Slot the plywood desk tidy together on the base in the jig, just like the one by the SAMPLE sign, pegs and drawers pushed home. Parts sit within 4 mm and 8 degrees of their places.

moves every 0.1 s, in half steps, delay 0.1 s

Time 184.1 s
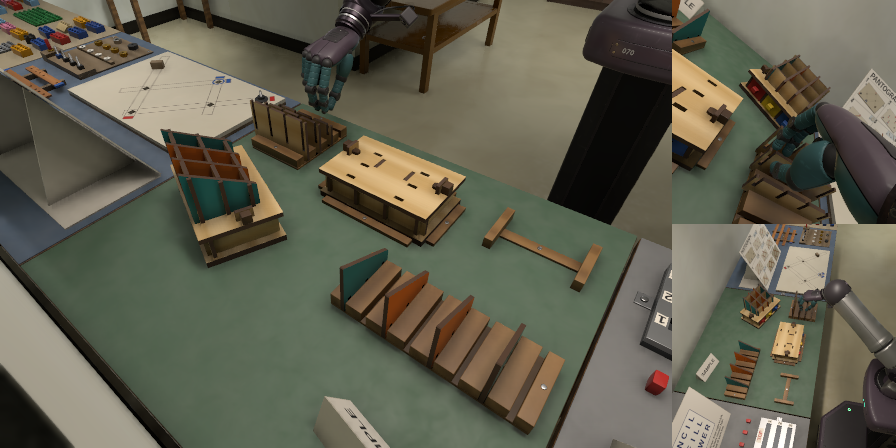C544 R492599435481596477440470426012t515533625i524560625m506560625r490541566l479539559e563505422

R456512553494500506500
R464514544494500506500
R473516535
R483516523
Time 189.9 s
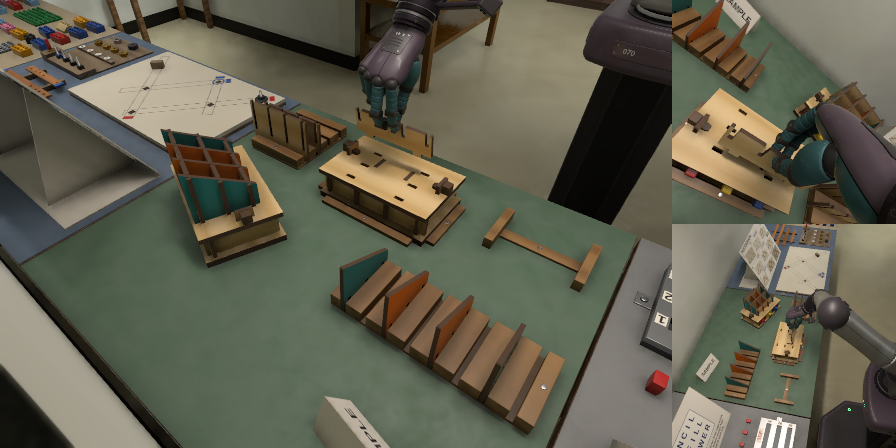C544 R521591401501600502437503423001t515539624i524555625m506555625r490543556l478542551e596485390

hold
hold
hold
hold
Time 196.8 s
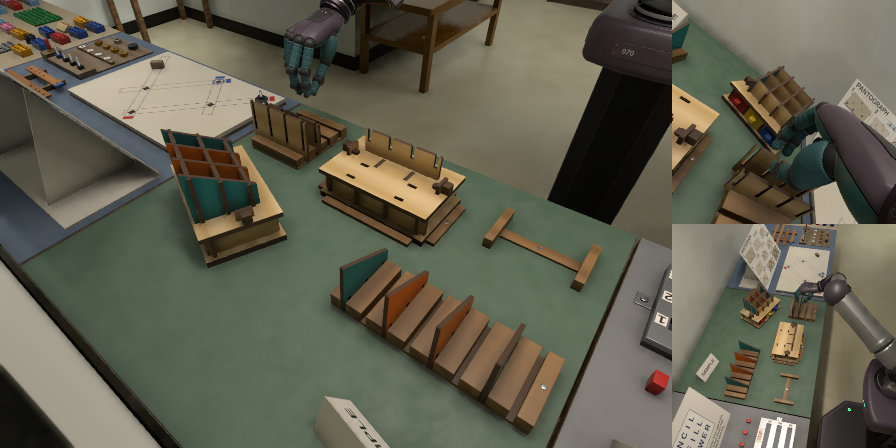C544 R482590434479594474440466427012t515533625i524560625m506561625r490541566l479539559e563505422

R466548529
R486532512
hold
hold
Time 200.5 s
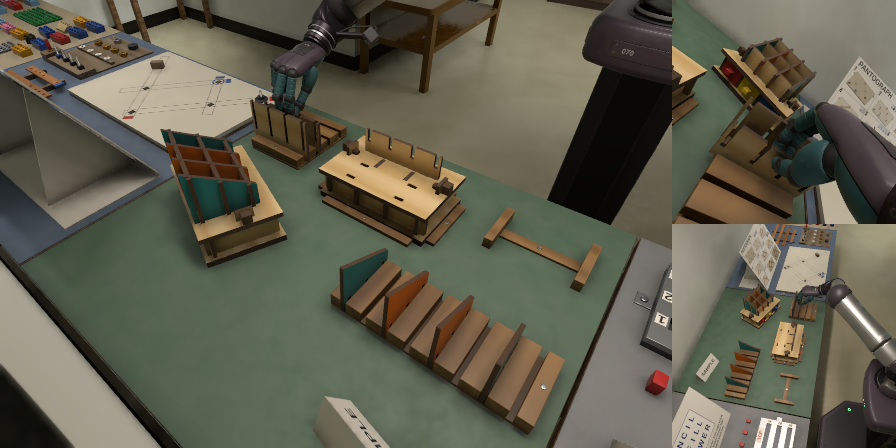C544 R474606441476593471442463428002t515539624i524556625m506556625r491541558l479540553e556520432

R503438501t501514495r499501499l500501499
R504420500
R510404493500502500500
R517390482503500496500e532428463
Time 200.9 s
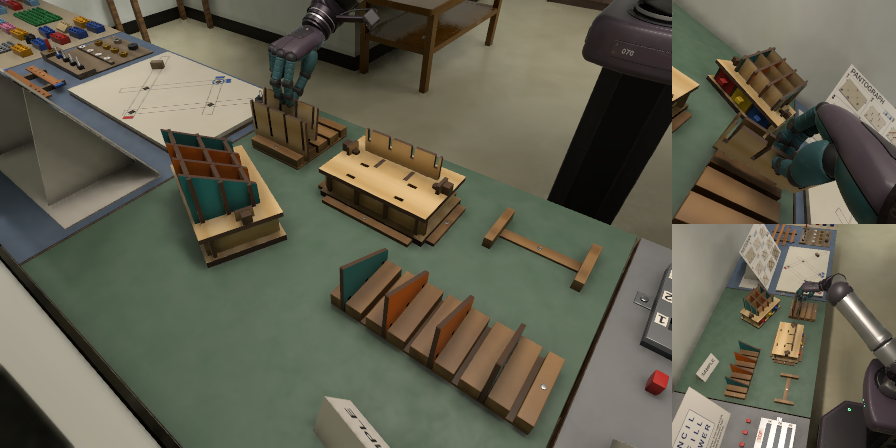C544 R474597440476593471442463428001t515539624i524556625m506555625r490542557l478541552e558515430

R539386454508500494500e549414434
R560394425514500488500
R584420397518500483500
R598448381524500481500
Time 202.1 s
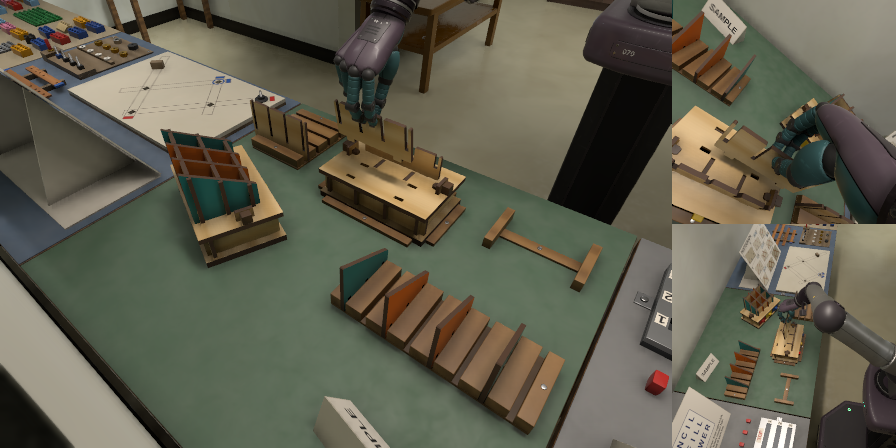C544 R512585395500600501437501422001t515539624i524556625m506555625r490542557l478541552e594488389

R523534474
R511518490
R505506497502500499500
hold
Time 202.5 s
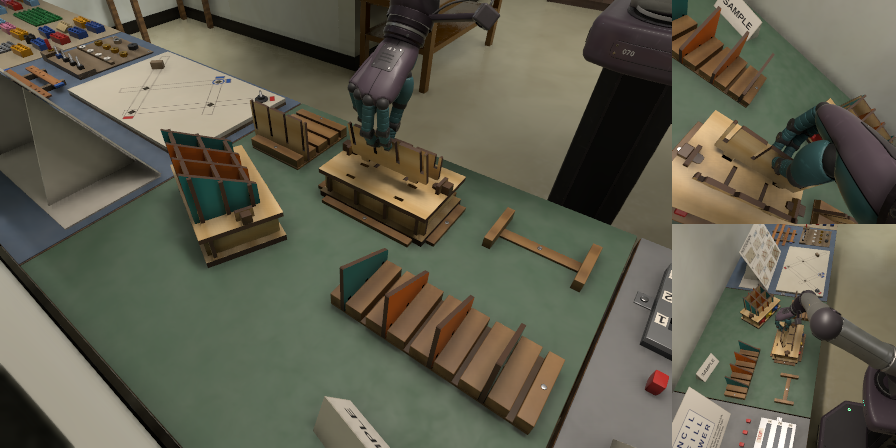C544 R516590390503600504437505423001t515539624i524556625m506555625r490542557l478541552e598490384

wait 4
R499500503
hold
hold
hold
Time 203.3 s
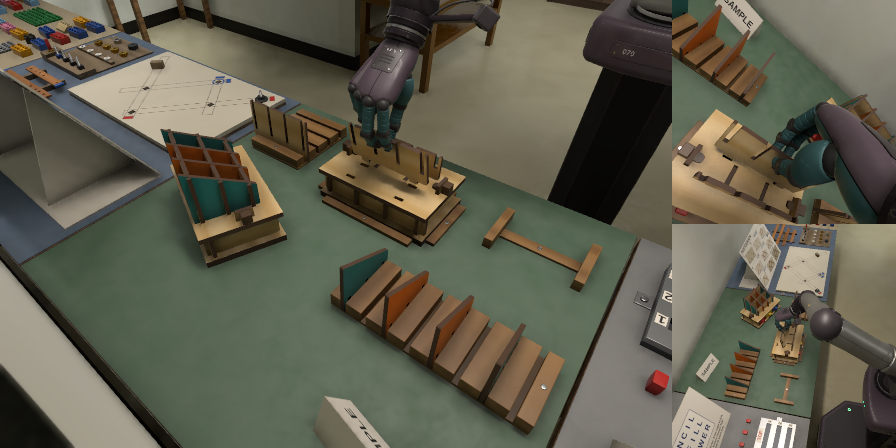C544 R516591390503600505437506423001t515539624i524556625m506555625r490542557l478541552e598490384

R501504502500496500500
R501510502503494501500
R501514502
R500514500
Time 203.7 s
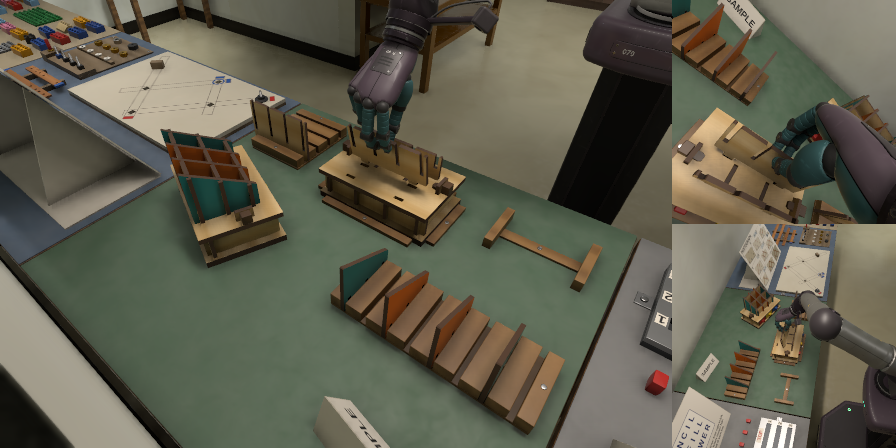C544 R516591390503600505438506422001t515539624i524556625m506555625r490542557l478541552e597491384

R499508503500498500500
R496504505
R496500505
R496500505
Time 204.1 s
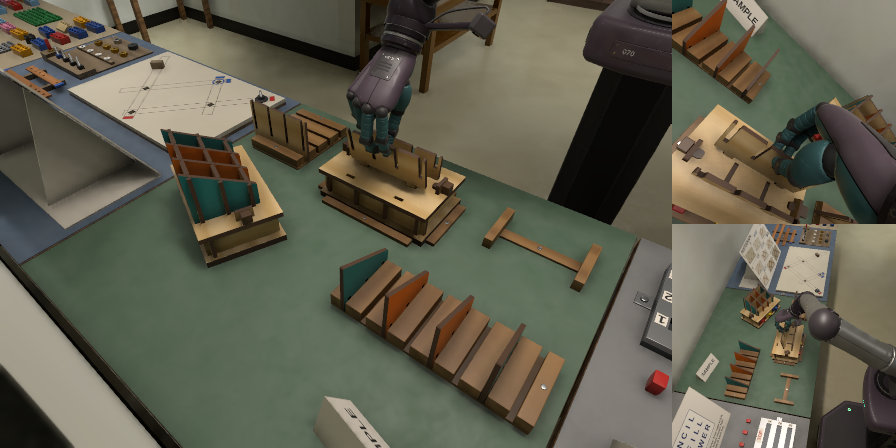C544 R515593391503600506439506421001t515539624i524556625m506555625r490542557l478541552e596492383

R499500498
R502500495
R500500491
R497500490
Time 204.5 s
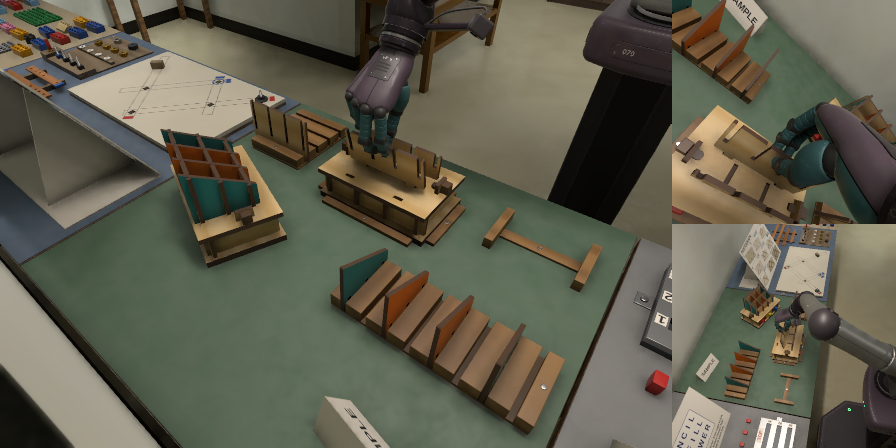C544 R515593390503600506439506421001t515539624i524556625m506555625r490542557l478541552e596492384

R498500496494500506500
R506500506487500509500
R516500521477500517500
R521500527473500521500
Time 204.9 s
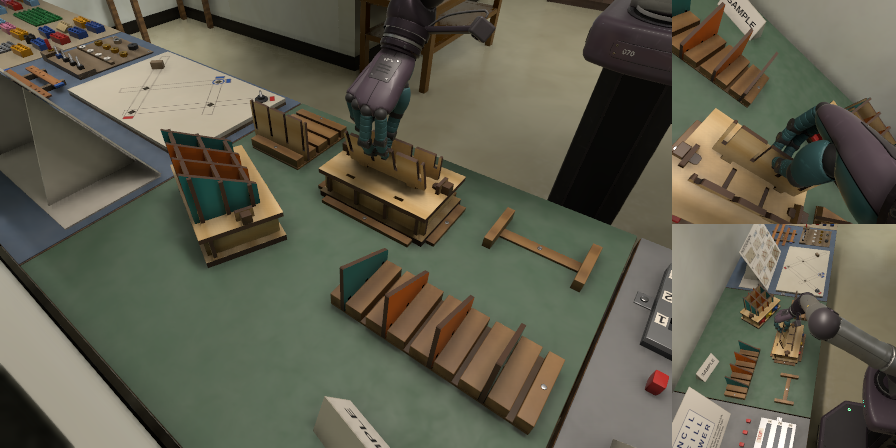C544 R515594390500600502439502421001t515539624i524556625m506555625r490542557l478541552e596492384

R518500525478500518500
hold
hold
hold
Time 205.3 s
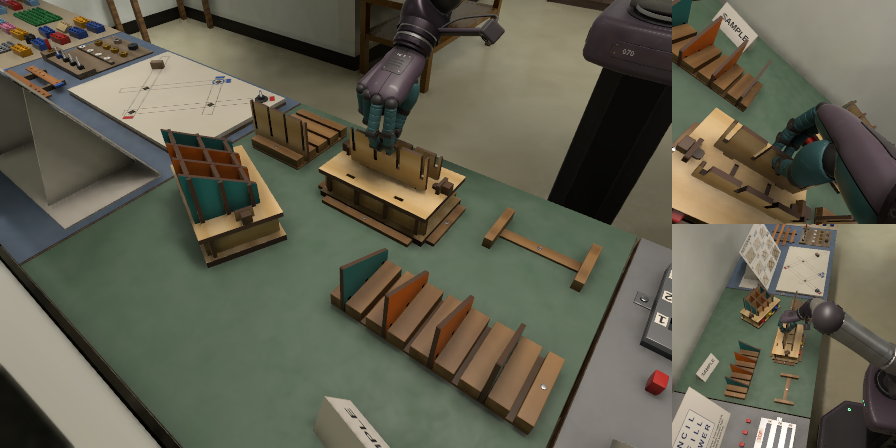C544 R517594392491599491440488421001t515539624i524556625m506555625r490542557l478541552e594489388

hold
hold
R505502504496500505500
R506504508492500506500
R509506509489500508500
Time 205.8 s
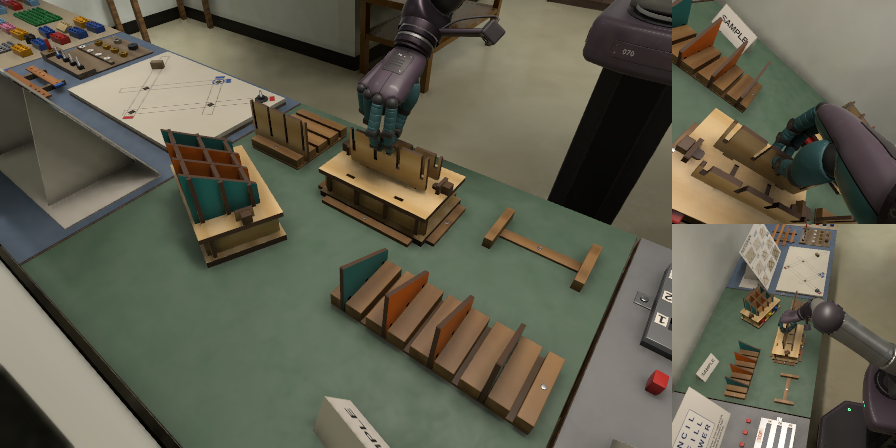C544 R517594393490599490440486421001t515539624i524556625m506555625r490542557l478541552e593489388

R507504510489500508500t500510497i499495499m500495498r500501499
R506504506490500507500t500503499i500498499m500498499
Rt500499500i500501500m500501500r500499500
Rt500497500i500504500m500503500r500499500
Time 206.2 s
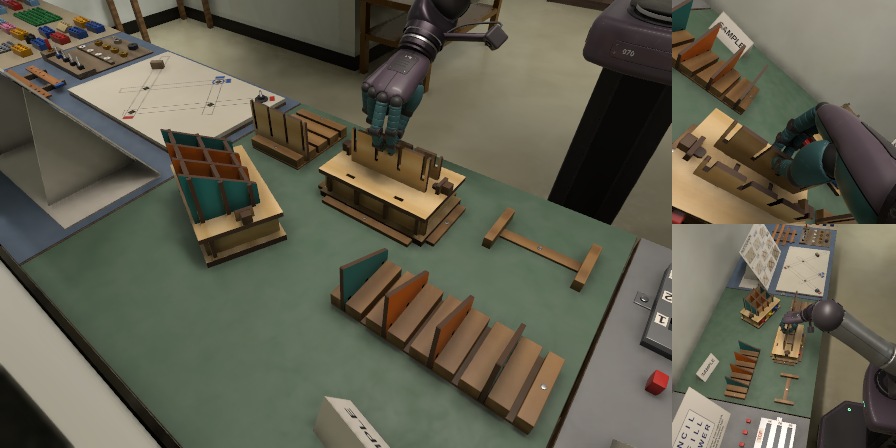C544 R518595393486598484441479422003t515538624i524556625m506555625r490543556l478541551e592490389

R501500502t500497500m500504500
hold
Rt500498500r500499502l500499501
Rr500499506l501497503
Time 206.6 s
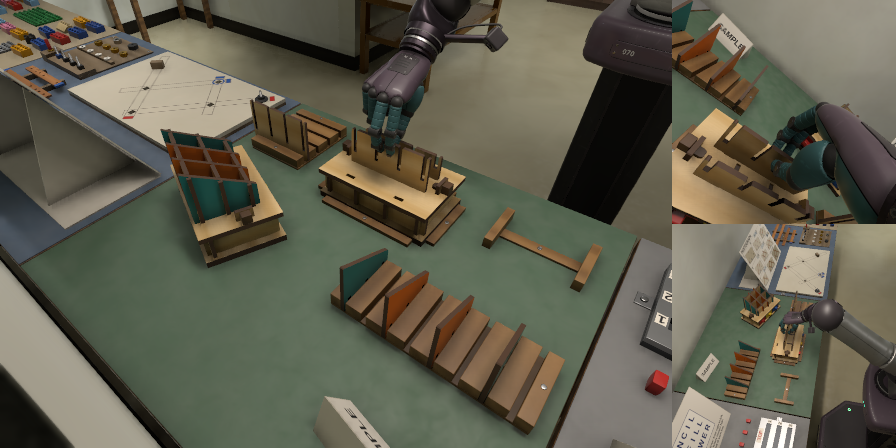C544 R518595393485598484441478422009t515535624i524559625m506559625r490542556l478541551e591490390

Rl500498505
hold
Rt500499500r500500502l500500502
Rr500500502l501500502
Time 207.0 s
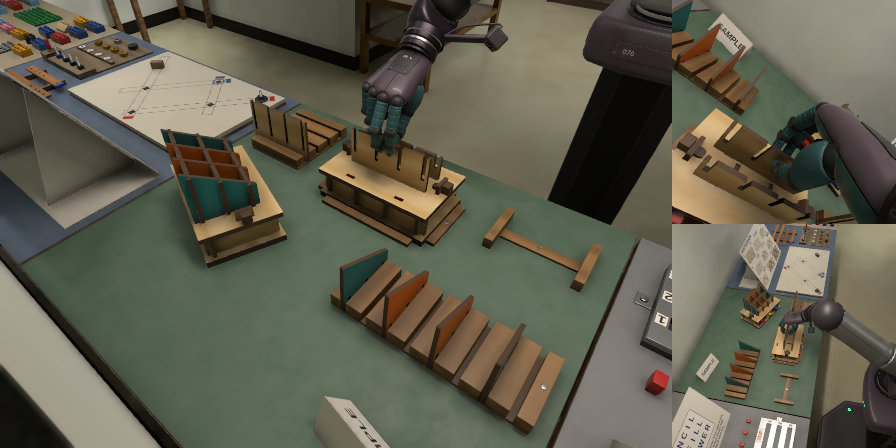C544 R518595393485598484441478422011t515534624i524560625m506560625r490540563l478539556e591490390

Ri500501500r500500502
Rr500500502
Rr500500502l500500502
R501496502
R501480502
R495460507
R474442523504500498500e509478513
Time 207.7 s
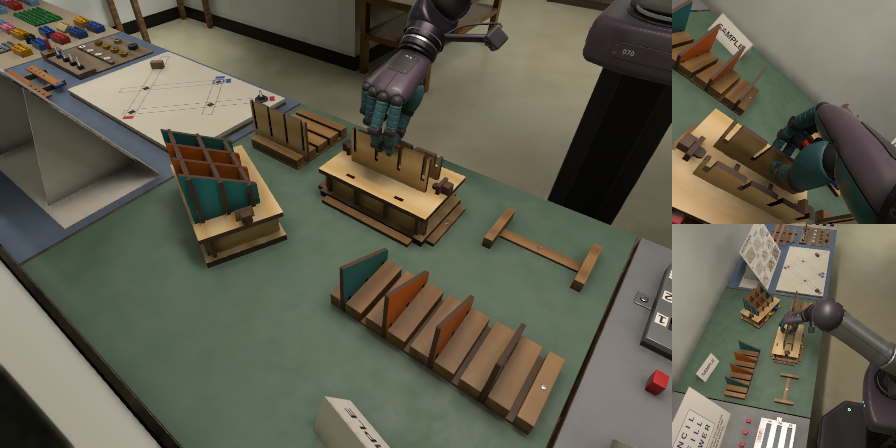C544 R518594394485598484441478422012t515533624i524561625m506560625r490540566l479539559e591489390

R448436543504500495500e491486521
R412448569508502494500e458512531
R387466589511502490500e428536543
R369490603512502489500e405560552
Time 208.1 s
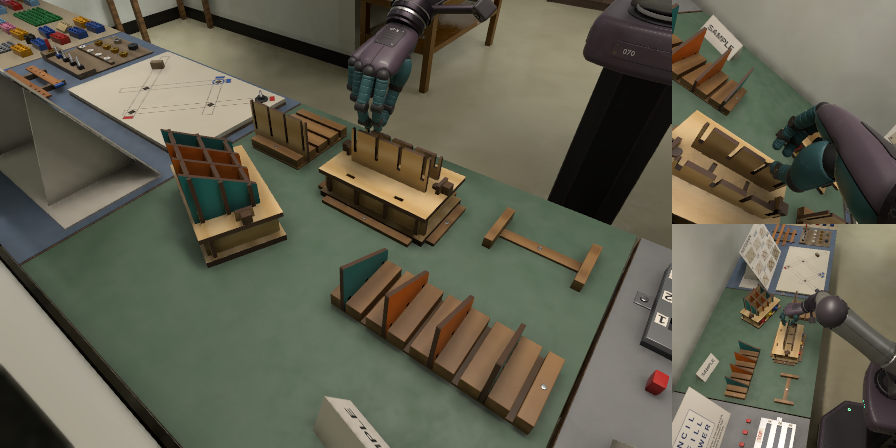C544 R511585399487598486440481422012t515533624i524561625m506560625r490540566l479539559e591487393

R363506609512502489500e394578565
R362522611512504489500
R365534609512504489500
R375546602511504490500
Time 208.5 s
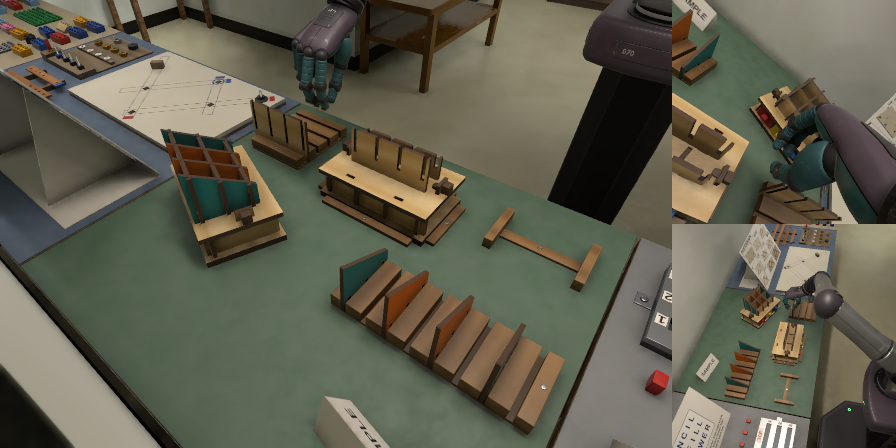C544 R490585415493600493439490422012t515533624i524561625m506560625r490540566l479539559e575498402

R389554590509502491500
R418554568506502494500
R446548544
R474532520m501501500
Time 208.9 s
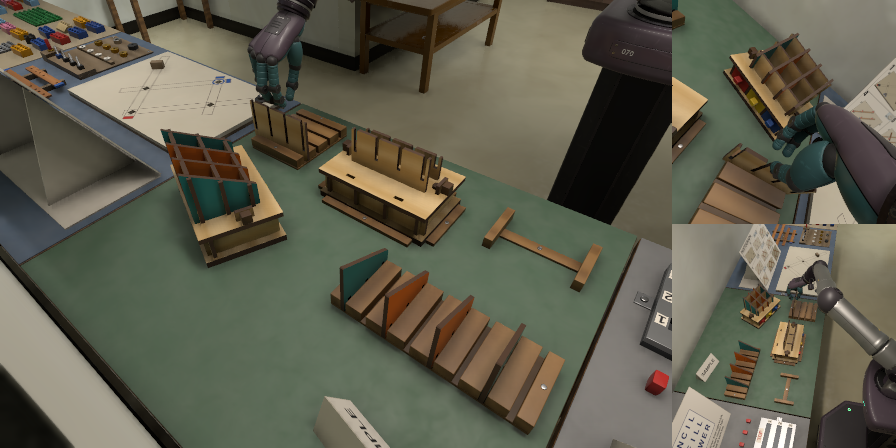C544 R471593431500600499437499422012t515533624i524561625m506560625r490540566l479539559e561515417

R490516507501500502500
hold
hold
hold
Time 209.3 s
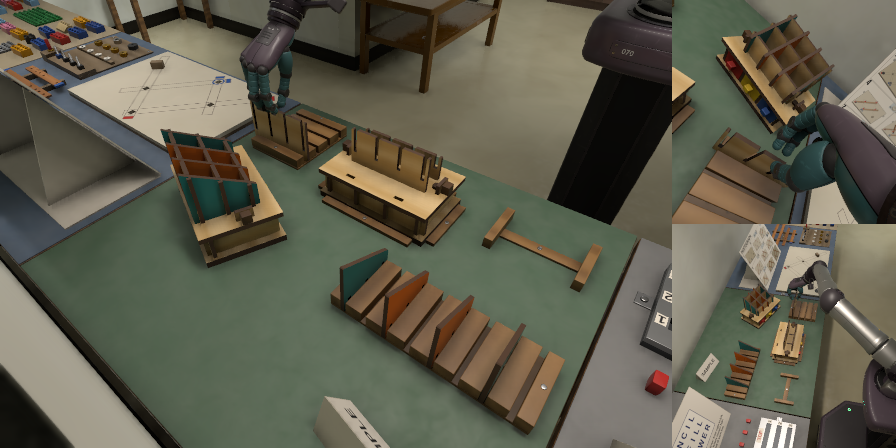C544 R468597433500600499437499422012t515533624i524561625m507561625r490540566l479539559e558519421

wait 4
R504496498
hold
hold
hold
R503514501
R503530501
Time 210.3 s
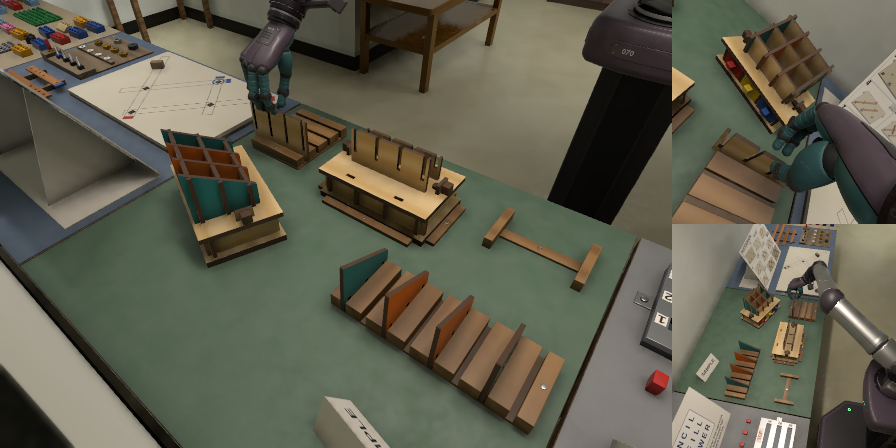C544 R468597433500600499437499422012t515533624i524561625m507561625r490540566l479539559e558519421

R503542501502502499500
R504542500
R504530500
R504514500500500500500
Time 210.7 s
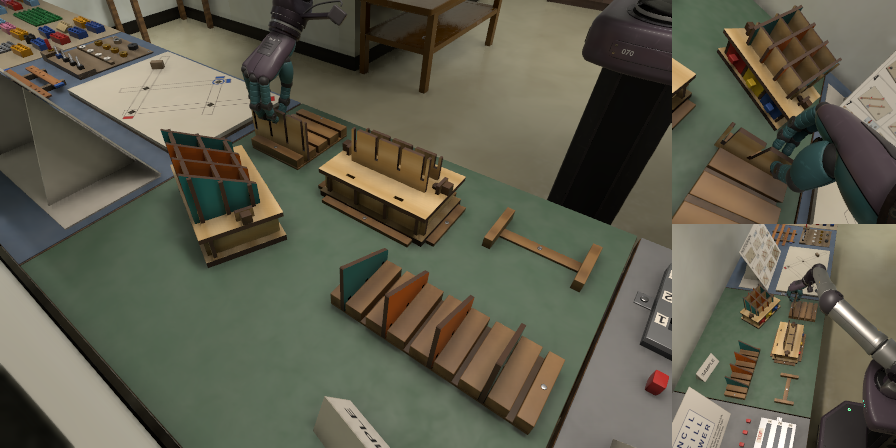C544 R468603433500600500436500423012t515533624i524561625m507561625r490540566l479539559e558522421

R503504501
Rt500505500i500496500m500495500
hold
Rt500505500i500496500m500495500
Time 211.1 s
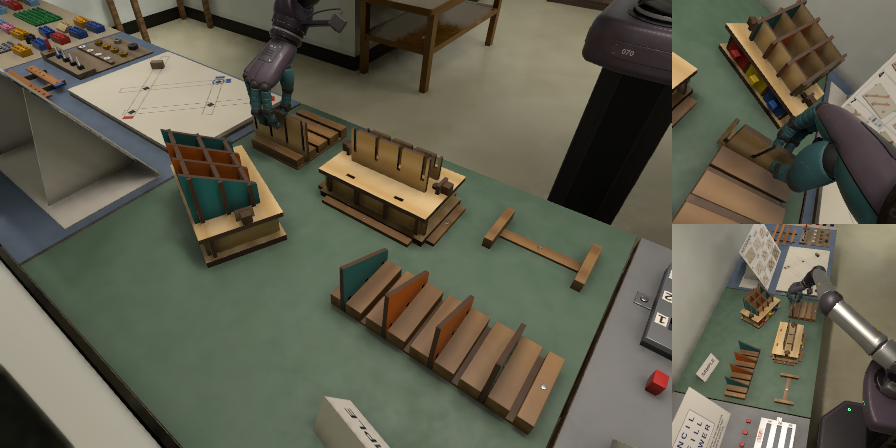C544 R468605433500600500436500423011t515534624i524560625m507560625r490540566l479539559e557523421

Rt500505500i500495500m500495500
Rt501500500m499500500
Rt500502499i500498500m499499499
Rt501508497i499498499m499497498
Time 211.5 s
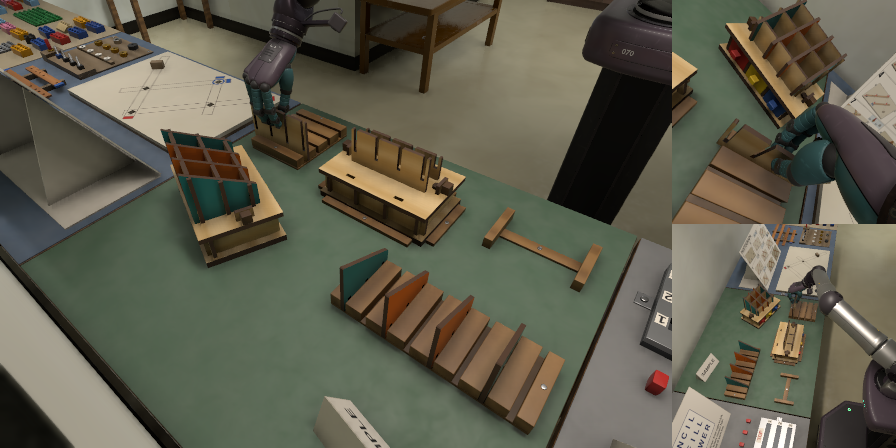C544 R468605433500600500436500423003t515537625i524555626m507555626r490540566l479539559e557523421

Rt501514495i498496498m500494497r500500497l501501498
Rt502517494i498494497m500492497
Rt502515495r500500497l501500497
Rr500500497l500500498
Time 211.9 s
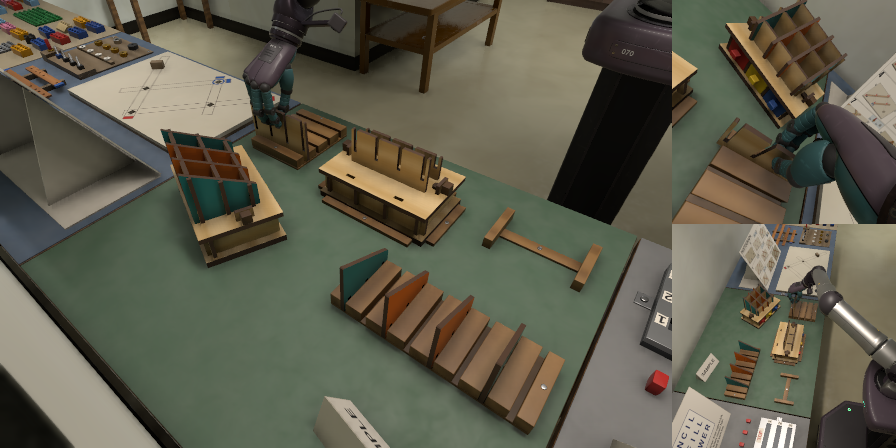C544 R468605433500600500436500423001t515539624i523555625m506555625r490541564l479540558e557523421

Rl500500498
Rr500500497l500500498
hold
Rr500501497l500501498
R503494501
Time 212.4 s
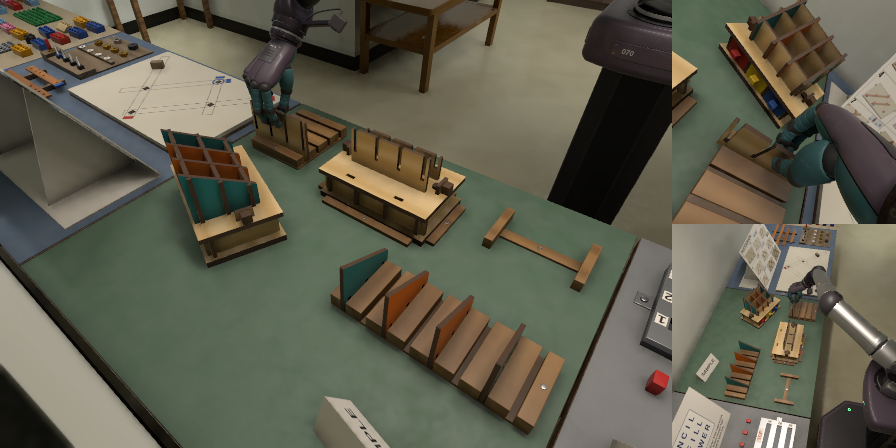C544 R468605433500600500436500423001t515539624i523555625m507555625r490540560l479540555e557523421

R503480501t501514495r500501498l500501498
R503462501
R505434497m499492496r500501498l500501498
R507408492
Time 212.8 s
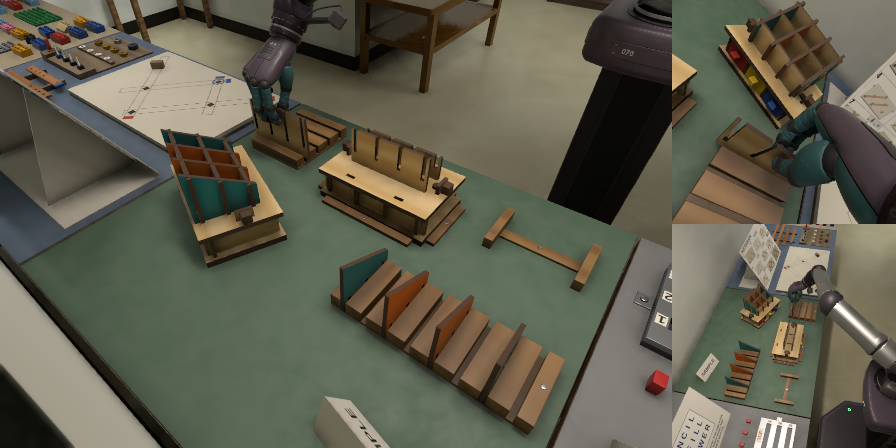C544 R468603433500600500436500423001t515539624i523555625m507555626r490541558l478541552e558522421

R519382476502500499500
R533370460503500496500
R554378435506500494500
R571396413508500494500
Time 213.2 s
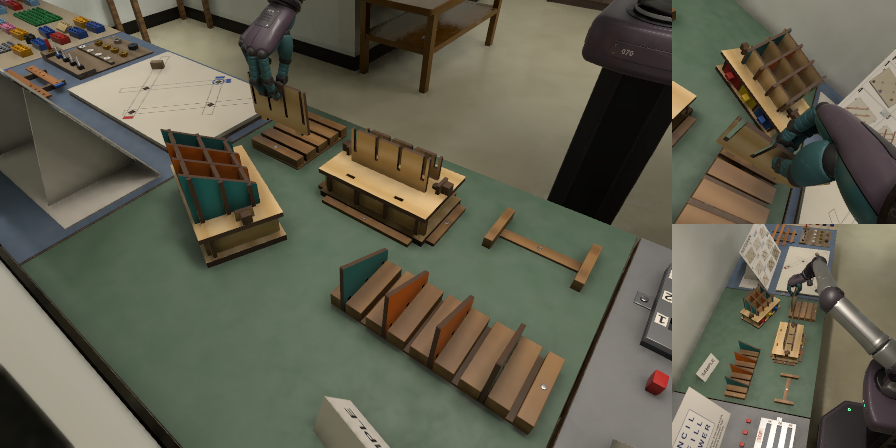C544 R470587430501600501436501423001t515539624i523555625m506555625r490542556l478542551e561513417

R588428393510500493500
R598458381511498490500
R602490376511498490500
R603512373511500490500
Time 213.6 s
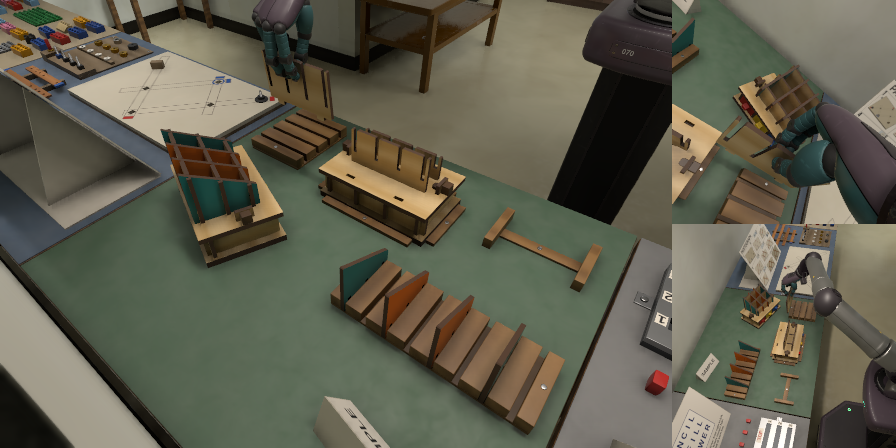C544 R482574415504600505437507423001t515539624i523555625m506555625r490542556l478542551e573500402

R602532376511500490500
R598546381511500492500e587504409
R588558393511500492500
R576562408510500493500
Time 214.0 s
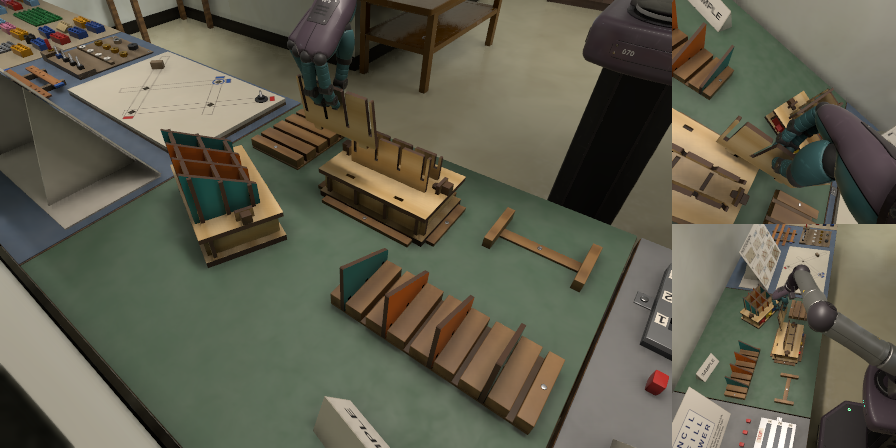C544 R498577395509599511437514423001t515539624i523555625m506555625r490542556l478542551e588497387

R556560434
R537550458
R519532481501500497500
hold
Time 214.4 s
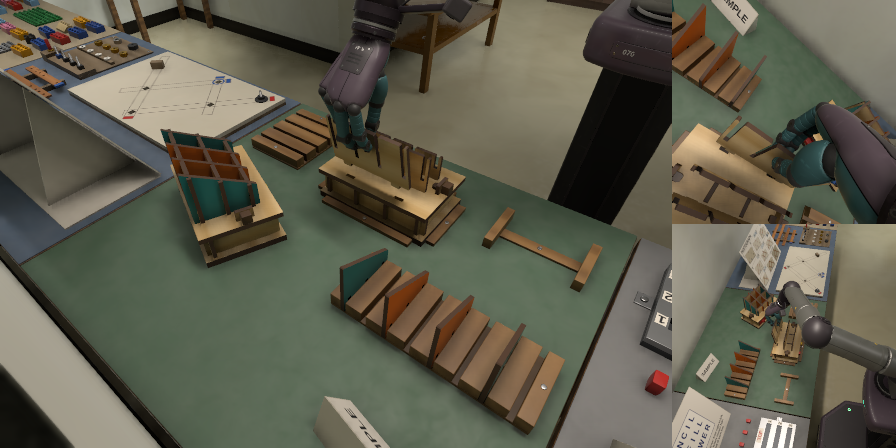C544 R508587383512598515438520424001t515539624i523555625m506555625r490542556l478542551e596500378

R504506498
hold
hold
hold
